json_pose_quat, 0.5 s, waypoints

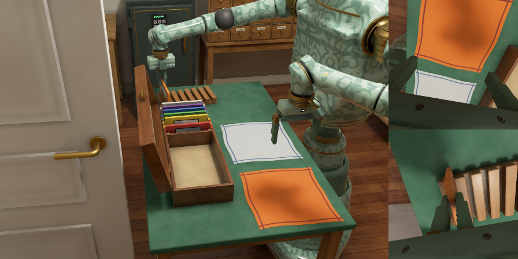R 573 -419 905, 0 3 -100, -100 6 0, 10. L 368 274 1018, -1 -1 -100, 98 -18 -1, 110. Base. Camera 965 1039 1657, -29 -78 -55, -94 35 0
{"right": {"position": [0.573, -0.419, 0.905], "rotation": [0.011, -0.685, 0.728, 0.014], "gripper": 0.010}, "left": {"position": [0.368, 0.274, 1.018], "rotation": [0.001, 0.769, 0.639, -0.006], "gripper": 0.110}, "base": [0.000, 0.000, 0.000]}

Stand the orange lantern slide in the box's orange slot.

{"right": {"position": [0.573, -0.420, 0.922], "gripper": 0.000}}
